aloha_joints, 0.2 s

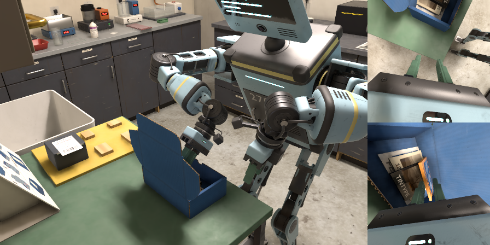R joints 126 13 -105 106 44 -81 12, 575 -3 940, 75 0 -67, 67 0 75, 21. L joints 136 52 -97 99 110 -82 -34, 529 241 1022, 6 -27 -96, -99 -17 -2, 39. Torso joints 388. Base. Camera 1094 653 1562, -56 -68 -48, -75 66 -5
[2.380, 0.914, -1.693, 1.724, 1.921, -1.428, -0.599, 0.36, 2.194, 0.233, -1.830, 1.850, 0.776, -1.422, 0.203, 0.19, 0.388, 0.000, 0.000, 0.000]

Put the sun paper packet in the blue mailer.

[2.380, 0.914, -1.693, 1.723, 1.921, -1.428, -0.599, 0.36, 2.189, 0.238, -1.783, 1.774, 0.927, -1.384, 0.090, 0.38, 0.388, 0.000, 0.000, 0.000]
